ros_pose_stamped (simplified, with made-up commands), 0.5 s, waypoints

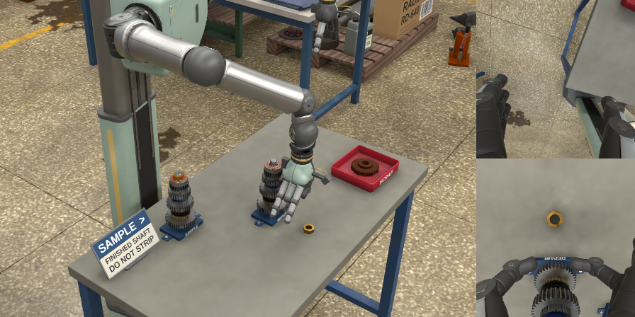R 613 -243 904, -1 -2 -100, -14 -99 2, 41, tips 0 -33 133, 23 100 131, 0 26 129, -23 101 131. L 452 402 1106, -1 0 -100, 0 -100 0, 126, tips 0 76 145, 23 -74 147, 0 -74 147, -23 -74 147. Base. Camera 1087 -1655 2048, -35 75 -56, 91 43 0
right_pose: {position: {x: 0.6127, y: -0.2431, z: 0.9043}, orientation: {x: 0.997, y: -0.072, z: -0.005, w: 0.008}}
right_gripper: {position: 0.0410}
right_thumb: {thumb_x: 0.0000, thumb_y: -0.0332, thumb_z: 0.1334}
right_index: {index_x: 0.0230, index_y: 0.1005, index_z: 0.1307}
right_middle: {middle_x: 0.0000, middle_y: 0.0256, middle_z: 0.1290}
right_ring: {ring_x: -0.0230, ring_y: 0.1006, ring_z: 0.1311}
left_pose: {position: {x: 0.4524, y: 0.4024, z: 1.1056}, orientation: {x: -1.000, y: 0.000, z: 0.003, w: 0.000}}
left_gripper: {position: 0.1261}
left_thumb: {thumb_x: 0.0000, thumb_y: 0.0757, thumb_z: 0.1449}
left_index: {index_x: 0.0230, index_y: -0.0740, index_z: 0.1466}
left_middle: {middle_x: 0.0000, middle_y: -0.0740, middle_z: 0.1466}
left_ring: {ring_x: -0.0230, ring_y: -0.0740, ring_z: 0.1466}
base: {forward: 0.0000, left: 0.0000, turn_left: 0.000}

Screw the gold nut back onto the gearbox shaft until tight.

right_pose: {position: {x: 0.6544, y: -0.2522, z: 0.8470}, orientation: {x: 1.000, y: -0.002, z: -0.002, w: 0.000}}
right_gripper: {position: 0.0452}
right_thumb: {thumb_x: 0.0000, thumb_y: -0.0329, thumb_z: 0.1293}
right_index: {index_x: 0.0230, index_y: 0.1034, index_z: 0.1291}
right_middle: {middle_x: 0.0000, middle_y: 0.0302, middle_z: 0.1312}
right_ring: {ring_x: -0.0230, ring_y: 0.1036, ring_z: 0.1281}
left_pose: {position: {x: 0.4526, y: 0.4024, z: 1.1055}, orientation: {x: -1.000, y: 0.000, z: 0.003, w: 0.000}}
base: {forward: 0.0000, left: -0.0001, turn_left: 0.000}
